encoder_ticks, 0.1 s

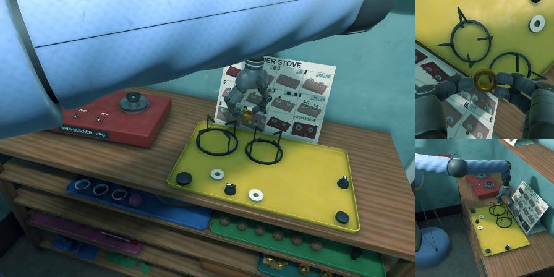R joints 98 45 -113 79 -73 8 -2, 871 -436 135, 0 0 -100, -61 80 -1, 39, tips 0 -32 159, 15 30 160, -15 30 160. Torso joints 748. Base. Camera 14 -562 677, 75 24 -61, 33 -94 5
3158,2557,758,2952,1216,2137,2021,39,0,-32,159,15,30,160,-15,30,160,748,0,0,2048

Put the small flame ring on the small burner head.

3175,2519,740,2992,1229,2149,2127,24,0,-23,155,15,22,157,-15,23,157,748,0,0,2048
